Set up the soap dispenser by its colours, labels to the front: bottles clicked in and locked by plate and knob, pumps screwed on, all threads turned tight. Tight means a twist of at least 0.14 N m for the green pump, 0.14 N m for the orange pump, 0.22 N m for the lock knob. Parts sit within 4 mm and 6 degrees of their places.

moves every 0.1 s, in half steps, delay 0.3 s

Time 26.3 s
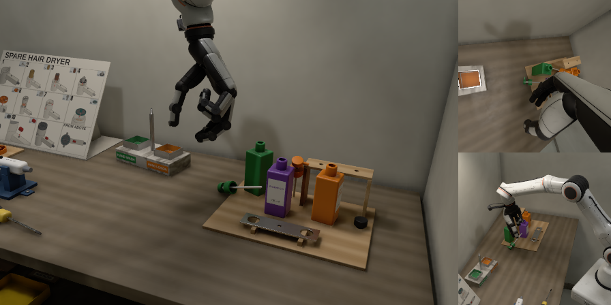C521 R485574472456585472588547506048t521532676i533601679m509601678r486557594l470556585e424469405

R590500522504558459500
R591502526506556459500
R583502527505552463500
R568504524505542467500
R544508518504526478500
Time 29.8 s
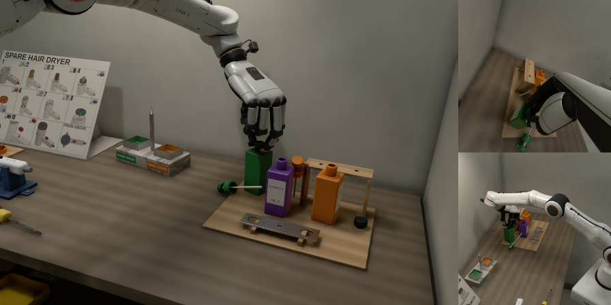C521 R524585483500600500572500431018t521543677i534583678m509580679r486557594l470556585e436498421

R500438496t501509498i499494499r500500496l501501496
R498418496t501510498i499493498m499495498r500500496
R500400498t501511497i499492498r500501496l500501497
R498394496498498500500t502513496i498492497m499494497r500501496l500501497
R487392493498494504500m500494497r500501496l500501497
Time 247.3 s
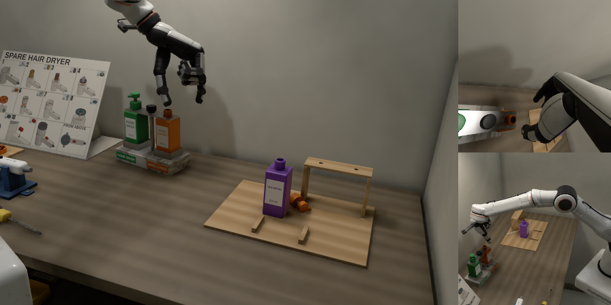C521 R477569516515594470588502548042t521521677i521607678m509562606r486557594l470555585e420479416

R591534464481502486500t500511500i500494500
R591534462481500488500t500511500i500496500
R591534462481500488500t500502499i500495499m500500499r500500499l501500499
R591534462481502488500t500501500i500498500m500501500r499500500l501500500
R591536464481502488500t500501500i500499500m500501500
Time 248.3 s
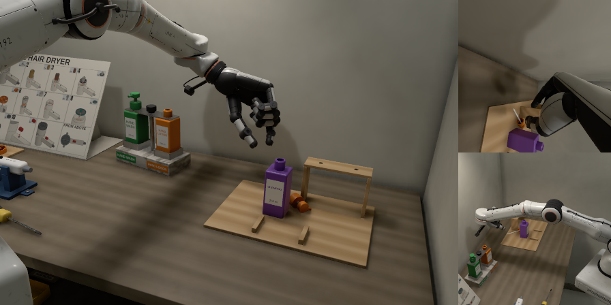C521 R528590494531571437589502545011t521543676i522588678m509562605r486557593l470555584e439508425

R501534494
R500514496
hold
hold
hold
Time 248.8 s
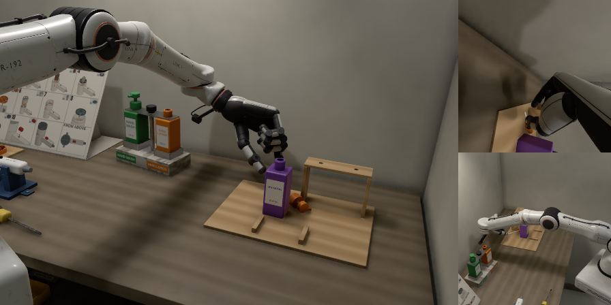C521 R532605492533569435589500545012t521543676i522590678m509562606r486557594l469555585e442521427

hold
hold
hold
R500498498
hold
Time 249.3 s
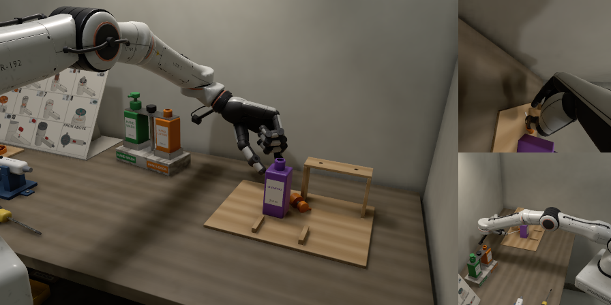C521 R532605492533569435589500545012t521543676i522590678m509562606r486557594l469555585e442521427

hold
R505504489t500502500i500498500
R508510483t500503499i500496499m500500499r500500499l501500499
R512516477t500501500i500498500m499500500r499500500l501500500
R512520475t500502500i500498500l500500499
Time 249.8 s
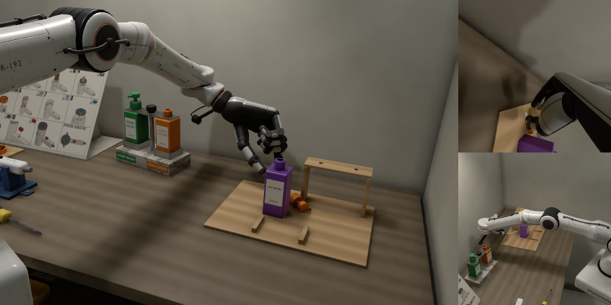C521 R532605492533569435589500545012t521543676i522590678m509562606r486557594l469555585e442521427

R510520475t500505499i500495499m500500497r500500497l500500498
R508514479t500499500i500499500m501500500r501500500l501500500
R505508488t500498501i500502501m500500501r500500501l501500501
R503504492
Ri499502500
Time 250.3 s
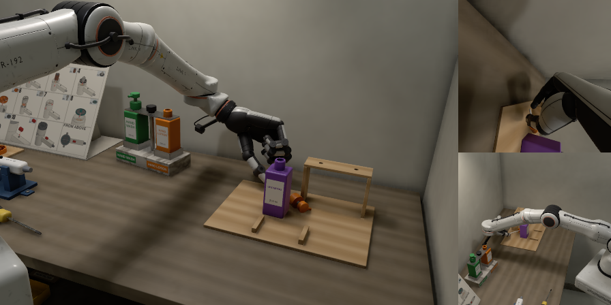C521 R535610487533569435589500545004t522547676i522584677m509562604r486557592l470556583e444519425

hold
hold
hold
Rt500504500i500497500
R502498500t500506500i501495500
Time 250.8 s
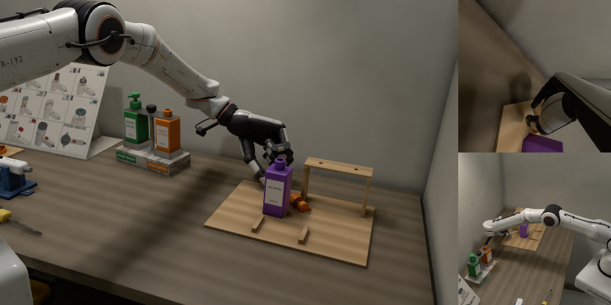C521 R536612486533569435589500545009t521544677i522587678m509562606r486557594l470556585e445518425

Rt500506500i501495500
Rt500506500i501495500
Rt500505500i500495500
Rt500505500i500495500
Rt500505500i501495500
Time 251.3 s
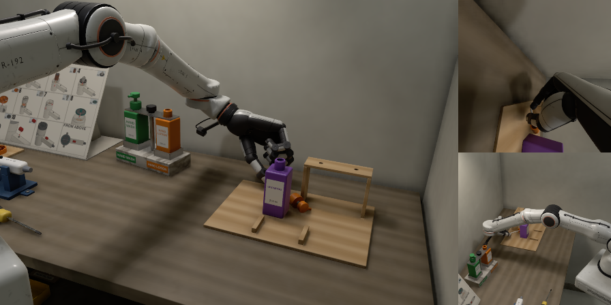C521 R536612486533569435589500545001t522550677i523583678m509562606r486557594l470556585e445519425

Rt500501500i501497500
Rt500504498i501495498m500500499r500500499l500500499
R500498496t501508497i501492497m500500496r500500496l500500496
R503498488t501511496i501491496m500499495l501500496
R508496479m500500495r500500496l501501496
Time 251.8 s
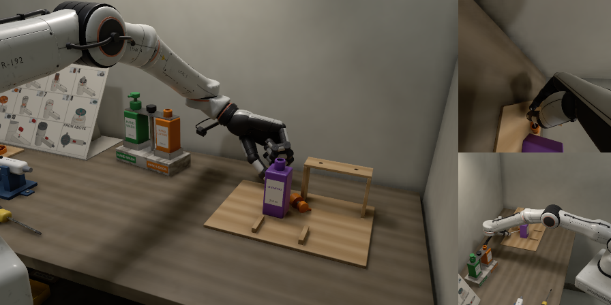C521 R536612486533569435589500545000t522554677i523578679m509562606r486557594l470556585e445519425

R514496473m500500495r500500496l501501496
R515498470i502490497m501500496r500501496
R513500469m500500496r500501496l500501497
R513496469m500500496r500501496l500501497
R512496473m500500496r500501496l500501497
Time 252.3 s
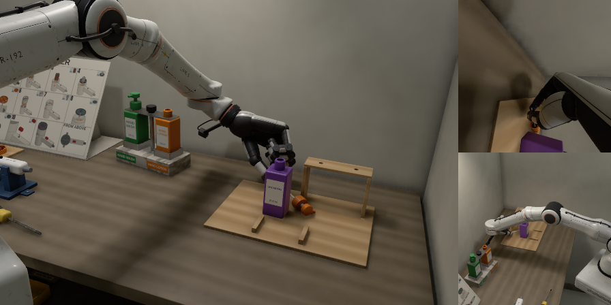C521 R538611482533569435589500546000t522556676i523577678m509562598r486557587l470557579e446515424

R508498481m500500496r500501496l500501497
R505500488m500501496r500501497l500501497
hold
Rt501510497m500502498r499502499l500501499
hold
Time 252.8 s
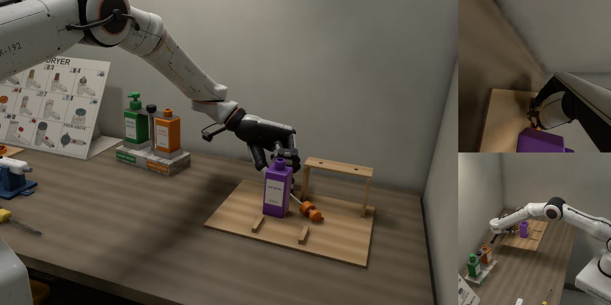C521 R541612475533569435589500546000t522556676i524577678m509562592r486558581l469558574e448510421

hold
Rt501505499i501495499
Rt500501500i500499500m500499500r500499500
Rt500499500i500501500
Rt500499499i500502499
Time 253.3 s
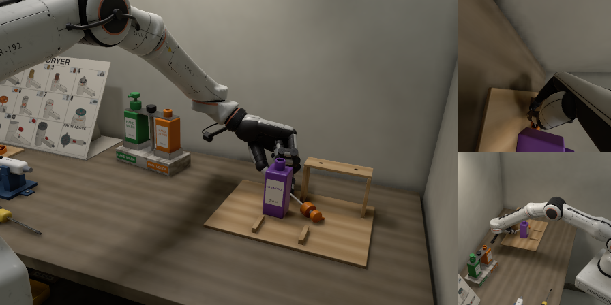C521 R541612475533569435589500546000t522556676i524577678m509564589r486560580l469560572e448509421

Rt500498499i500502499
Rt500497500i499503500
Rt500492500i498509500m500499506r500499505l500499502
Rt500487500i498513500l501496505
Rt500483500i499517500m500497507r500502507l501497509
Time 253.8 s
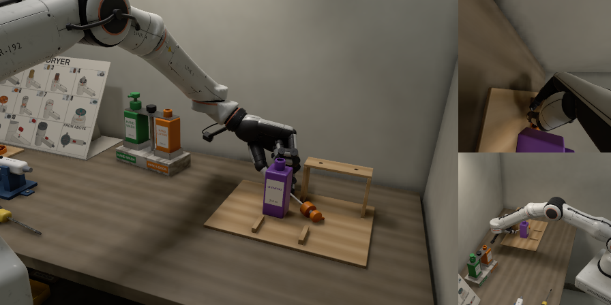C521 R541612475533569435589500546000t521553676i524579678m509564590r486559580l469560572e448509421

Rt500485500i499515500m500499508r500499507l501499505
Rm500500507r500499507l501500503
Rm500502505r500498505l501500502
Rm500500503r500500503
Rm500500503l500500503
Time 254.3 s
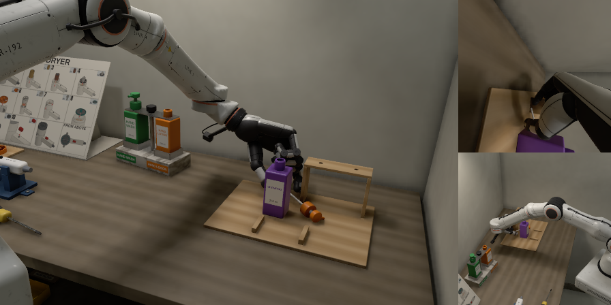C521 R541612475533569435589500546026t521533676i522600678m509561600r486558590l469556580e448509421

hold
R500496498
R498494500l501499501
R496490504
R493484511
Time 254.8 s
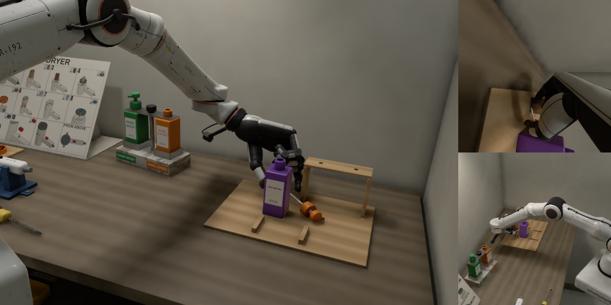C521 R541612475533569435589500546030t521531676i522602678m509562605r486557594l469556584e448509421

R491480515
R490476519
R488472521
R490466517
R495462507
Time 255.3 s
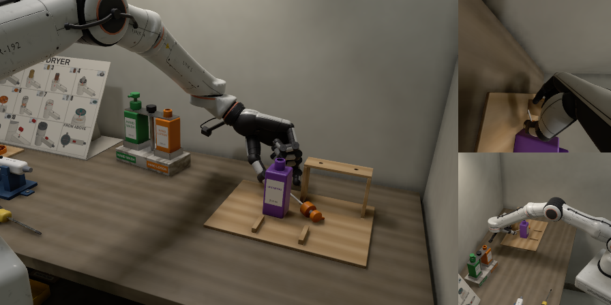C521 R540608479533569435589500545030t521531676i522602678m509562605r486557594l470555585e447509422

R502448498502500502500
R510426495504500504500
R532412493519500510500
R561416488540502520500
R578422477553502527500
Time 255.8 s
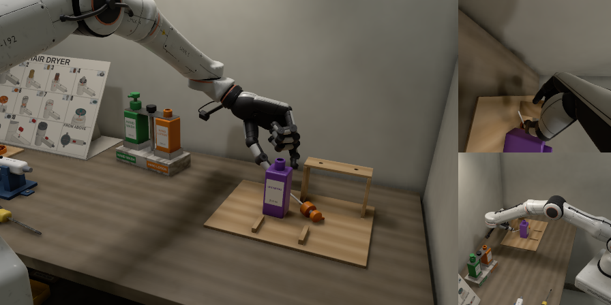C521 R538597482533570436589500546030t521531676i522602678m509562605r486557594l470555585e445506422

R571430465557500529500
R556436459559500529500
R540446456552500523500
R530454455544502520500
R522462456540502520500
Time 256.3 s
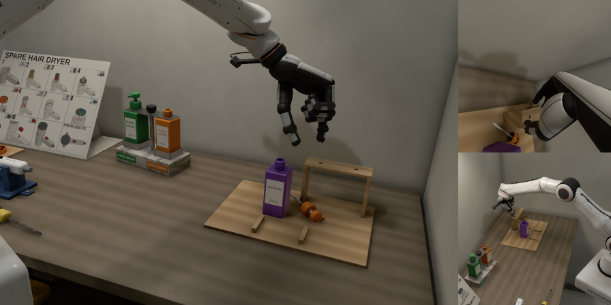C521 R553578479515594469589501546030t521531676i522602678m509562605r486557594l470555585e452485406

R516464452538500519500
R507468449536500517500
R503470449532502515500
R503470449532502517500
R499472446532500517500
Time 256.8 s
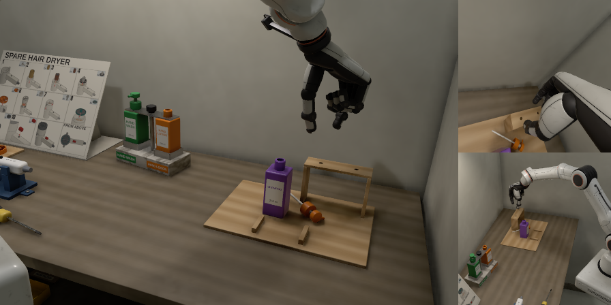C521 R559567469496600506589500546030t521531676i522602678m509562605r486557594l470555585e456471386

R491476441532500517500
R486478437532500517500
R486490439532500515500
R488534453525500512500
R491582469517500510500
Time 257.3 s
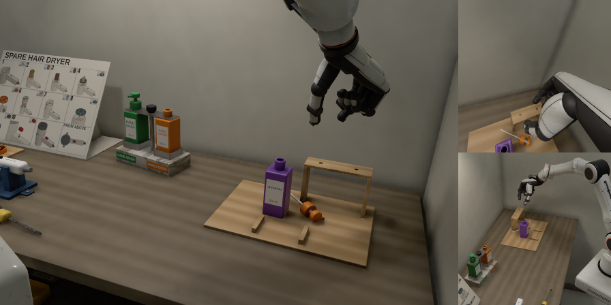C521 R557559456482592535589500545030t521531676i522602678m509562605r486557594l470555585e455464373

R495610484
R497612494
R496612498
R496610498
R496598498
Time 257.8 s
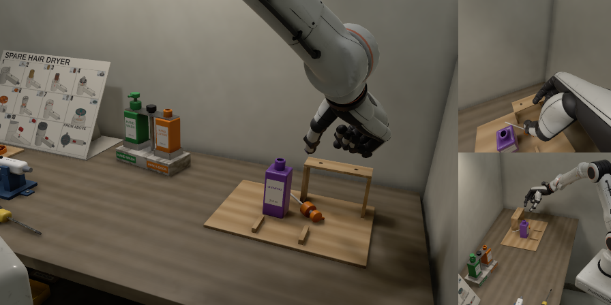C521 R555576447475584549589501545030t521531676i522602678m509562605r486557594l470555585e461466367

R496584500
R496560502
R494536505
R496514502
hold
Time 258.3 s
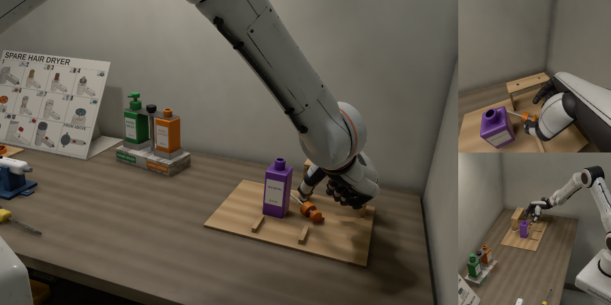C521 R554602447474583549589501545030t521531676i522602678m509562606r486557594l470555585e472479371

hold
hold
hold
hold
R496498500
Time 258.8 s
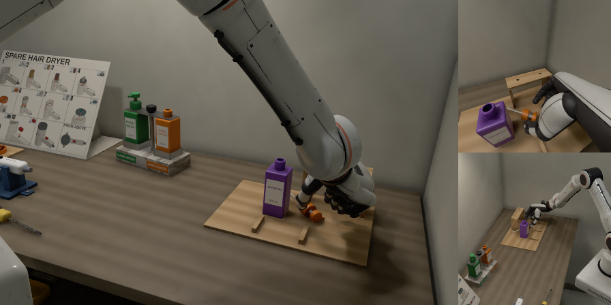C521 R554606448475583549589501545030t521531676i522602678m509562606r486557594l470555585e474481372

hold
R498498500
hold
hold
R496506504
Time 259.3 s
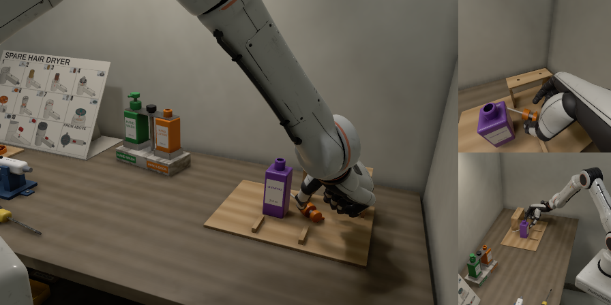C521 R554606448475584549589501545030t521531676i522602678m509562606r486557594l470555585e474481372

R493514509
R491522515498500498500
R492526517
R491524515
R493516511
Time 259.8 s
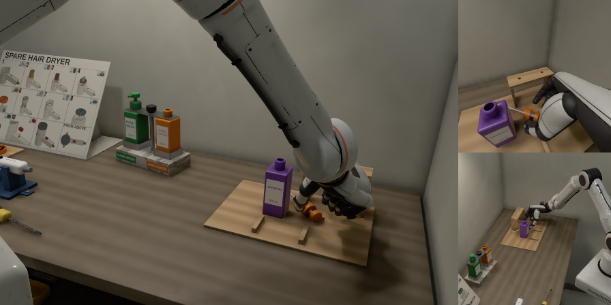C521 R553608450475584549589501545030t521531676i522602678m509562606r486557594l470555585e474482373

R496506504
hold
R498498498
hold
Rt500502500i500498500
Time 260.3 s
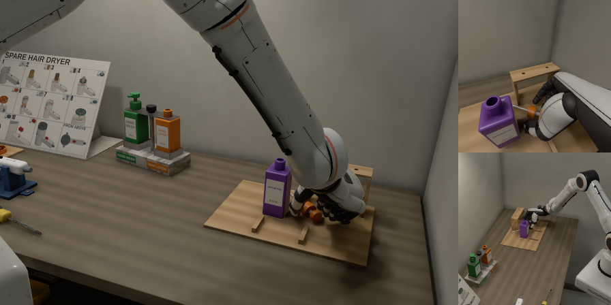C521 R552613453475584548589501545030t521531676i522602678m509562606r486557594l470555585e475485376

Rt500504500i500496500
hold
Rt500503500i500496500
Rt500503500i500496500
Ri500496500
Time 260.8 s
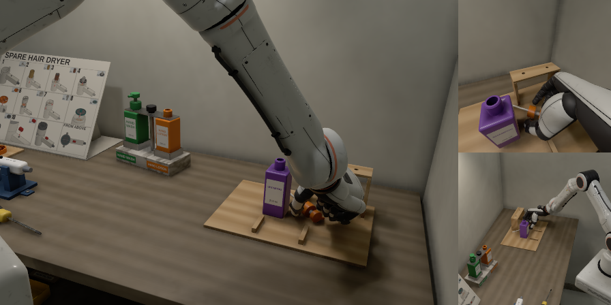C521 R552613453475584548589501545026t522534676i522600678m509562605r486557594l470555585e475485376

Rt500503500i500496500
Rt500503500i500496500
Rt500503500i500496500
Rt500503500i500496500
Rt500503500i500496500
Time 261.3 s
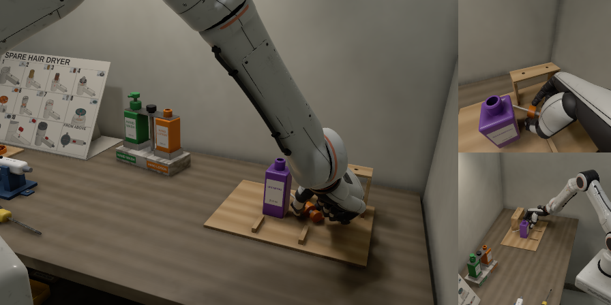C521 R552613453475584548589501545019t522538676i522594678m509562606r486557594l470555585e475485376

Rt500503500i500495500
Rt500501500i500498499
Rt500504499i500495498m500500497r500500498l500501498
Rt500509498i501492498m500499495r500500496l501500496
Ri501492498r500500496l501501496
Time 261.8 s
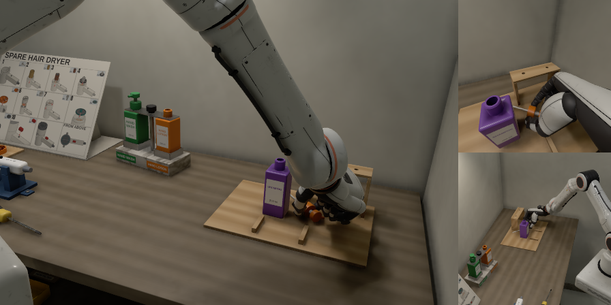C521 R552613453475584548589501545014t522540677i522590679m509562606r486557594l470555585e475485376

Rt501510498i501492498m500500495r500500496l501501496
Rt501511498i501491498m500500495r500500496l501501496
Rr500501496
Rm500500496r500501496l500501497
Rm500500496r499501496l500501497
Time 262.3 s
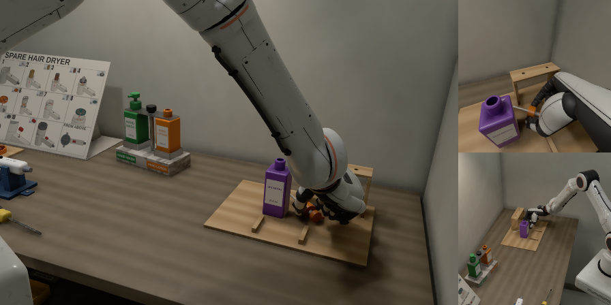C521 R552613453475584548589501545013t521541676i522589678m509562599r486557588l470556579e475485376

Rm500500496r499501496l500501497
Rm500500496r499501497l500501497
hold
Rm500502498r500502498l500501499
hold
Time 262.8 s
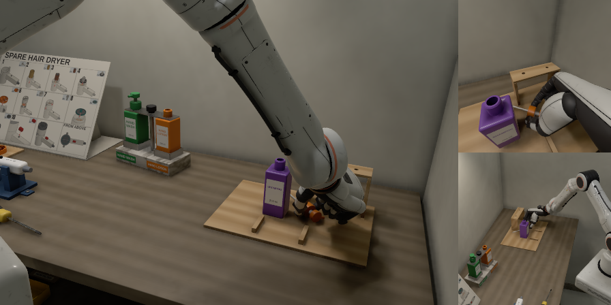C521 R552613453475584548589501545012t522541677i522589678m510561593r486558582l470558574e475485376

hold
hold
R500496498
R501486490
R504470482
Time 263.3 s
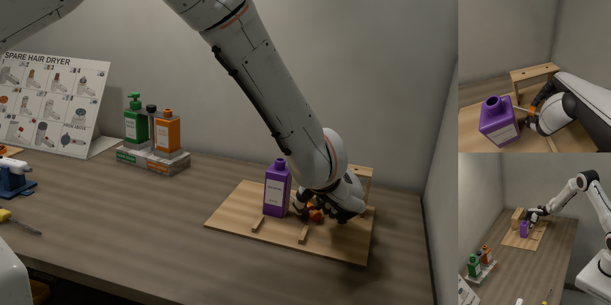C521 R552613453475584548589501545013t522541677i522589678m510563590r486560580l469559573e475485376

R504444480
R501422486
R497404492
R492396497498502502500
R474396496495508511500
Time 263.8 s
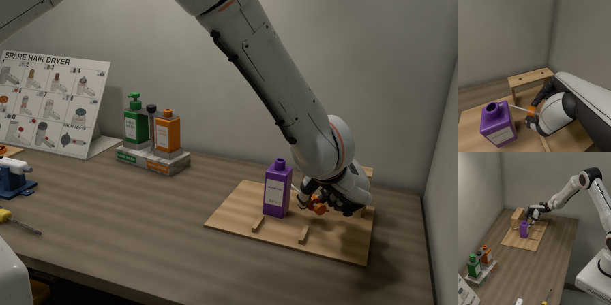C521 R553604449476584548590500545013t521541677i522589678m510563590r486560580l469559573e473481373

R453408492492516517500
R441436489488520521500
R435462490486522523500
R433476490486522525500
R433480492486522523500
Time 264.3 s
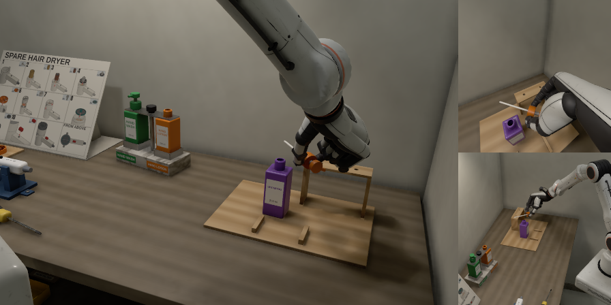C521 R546579447474584547593509536013t522541677i522589678m510563590r486560580l469559573e459465369

R433484492484524526500
R433486492484524526500
R429484496482526528500
R426482501481530532500
R422482503479532534500
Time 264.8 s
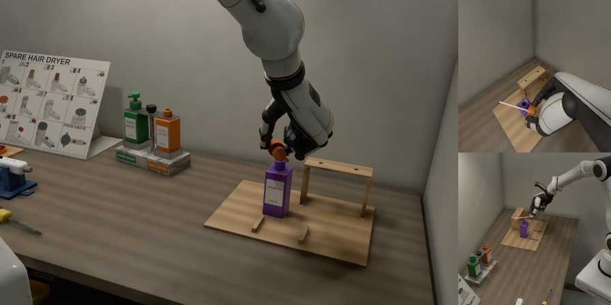C521 R528573445466583545594533510013t522542677i522589678m510563590r486560580l469559573e444455367

R417480510477538538500
R411476518476544542500
R412476526474544547500
R417478534474544549500
R421478541472544549500
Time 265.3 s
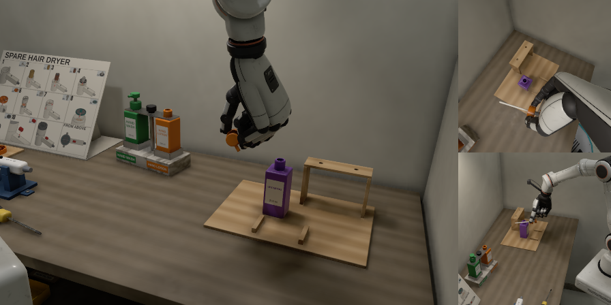C521 R507568446456578544576558472013t522542677i522589678m510563590r486560580l469559573e434451367

R426476549474544549500
R431476557476546548500
R437478560476546548500
R442478568476546548500
R447476575478544548500
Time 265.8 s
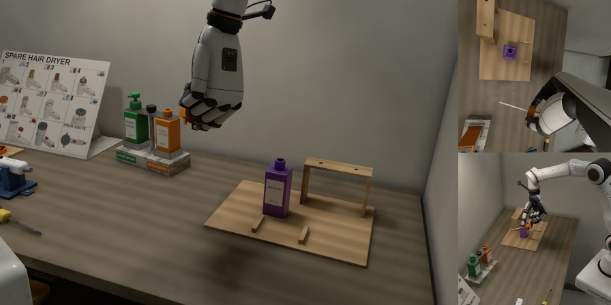C521 R485561457447569549527569432013t522542677i522589678m510563590r486560580l469559573e437455376

R451476583478546548500
R456478586478546548500
R464478594480544546500
R473476599480544544500
R479478600482542542500
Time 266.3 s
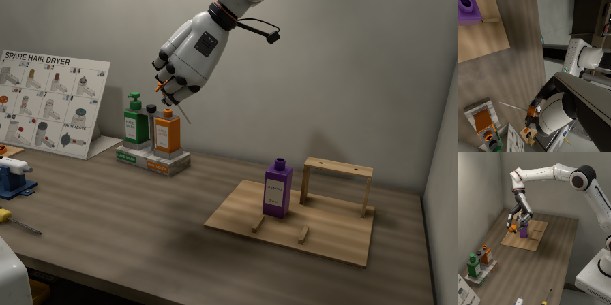C521 R471554478445559559466549420013t522542677i522589678m510563590r486560580l469559573e446467391

R485480598485540537500
R488482589487536533500
R491484573491530529500
R492492549496522520500
R496500526501514510500
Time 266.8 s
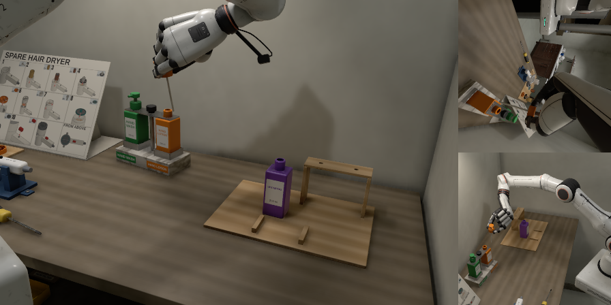C521 R465549506450554568425512435013t522542677i522589678m510563590r486560580l469559573e455487405

R499500510503508506500
hold
hold
hold
hold
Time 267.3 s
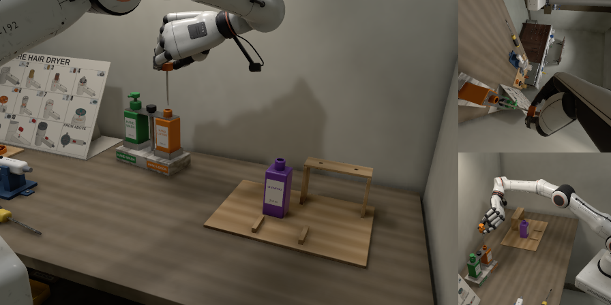C521 R464548516453551572416499446013t522542677i522589678m510563590r486560580l469559573e457497410

hold
hold
R500498496
hold
R502498496
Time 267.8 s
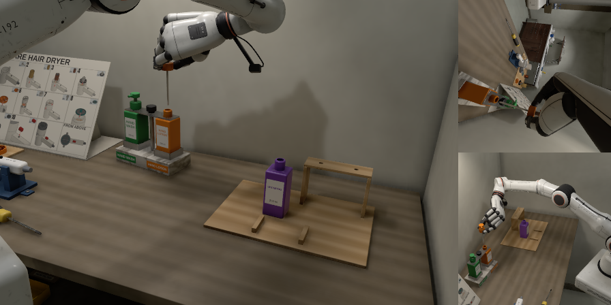C521 R464548516453550573416499446013t522542677i522589678m510563590r486560580l469559573e457496410

hold
hold
R498500496
R498502496
R497504494498500500500
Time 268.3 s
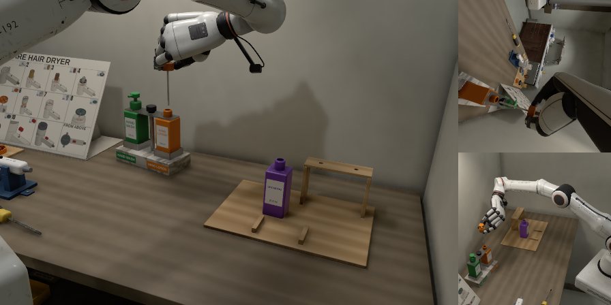C521 R465548516453550573416499446013t522542677i522589678m510563590r486560580l469559573e457496410

R499504494
R500506496
R500510498
R500514498
R500516496
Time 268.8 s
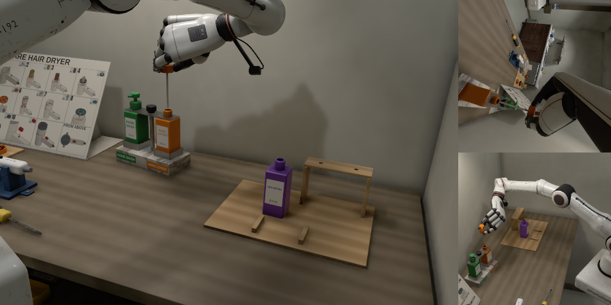C521 R464549516453551572416499446013t522542677i522589678m510563590r486560580l469559573e457496410

R500516496
hold
R500502498
hold
hold
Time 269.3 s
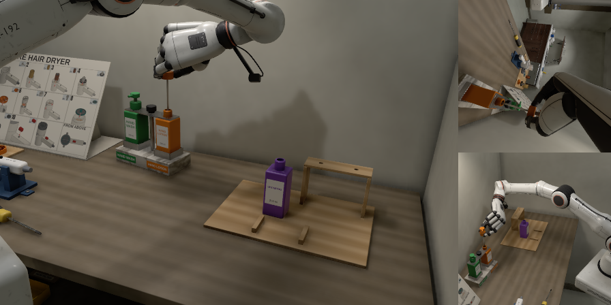C521 R464554516453551572416499446013t522542677i522589678m510563590r486560580l469559573e457497410

hold
R500506496
R500520496500500502500
R500540496
R500556496
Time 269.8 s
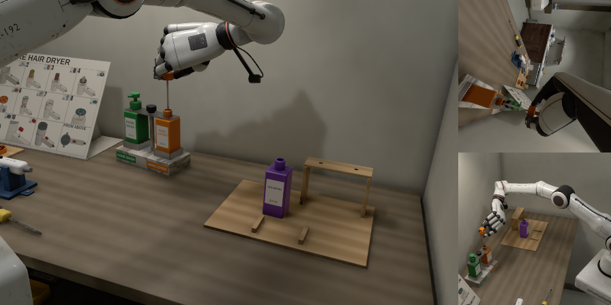C521 R464554516453551572416499446013t522542677i522589678m510563590r486560580l469559573e457498410

R498560496
R500560498
R500546498
R500534496
R500522496
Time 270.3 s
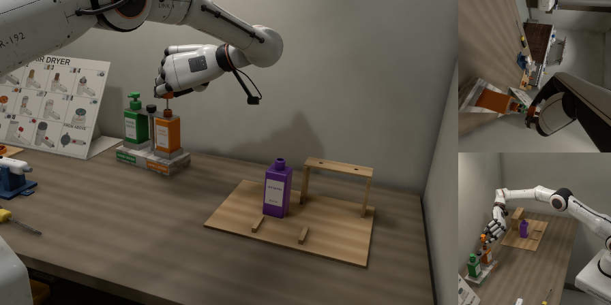C521 R464568515452550572416498446013t522542677i522589678m510563590r486560580l469559573e458502412

R500518496
R500514498
R500510498
R500506498
hold
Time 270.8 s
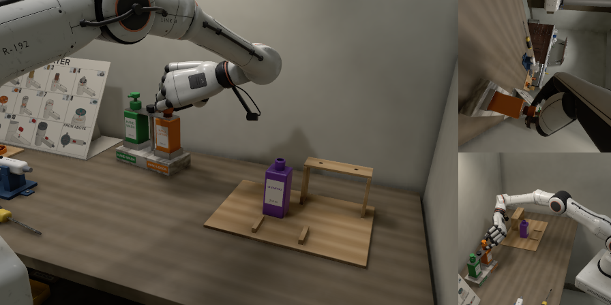C521 R464576515453550572416498446013t522542677i522589678m510563590r486560580l469559573e459507413

hold
R500500496t501505499i500495499
R500498496t501500500i500499500
Rt500499500i500501500
R500498496t500498500i500501500
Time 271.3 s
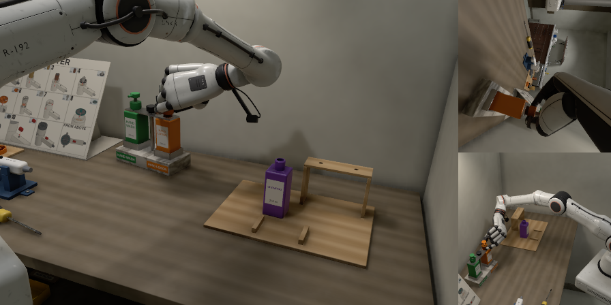C521 R464577515453550572416498446013t521542677i522589678m510563590r486560580l469559573e460508413

R501494494t500498500i500502500
R505490488t500497500i500503500
R514482477t501493500i500509500m500500503r500499502l501498503
R521476466t501492500i500510500m499498510r500498509l501496505
R524472460m499499509r500498508l501497508
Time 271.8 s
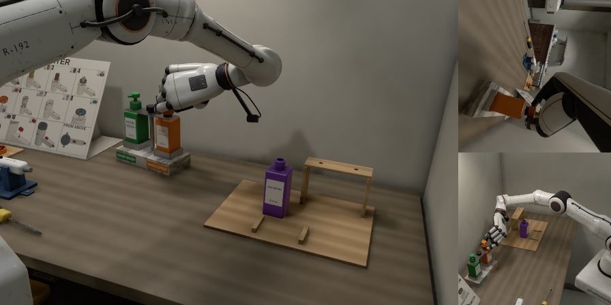C521 R464577515453551572416498446017t520539677i521592679m510563590r486560580l469559573e460507413

R522472460m499500509r500499504l500500505
R517478470m500500506r500500503l500500503
R510488483r500500503l500500502
Rm500500503l501499503
R500498496r500500503
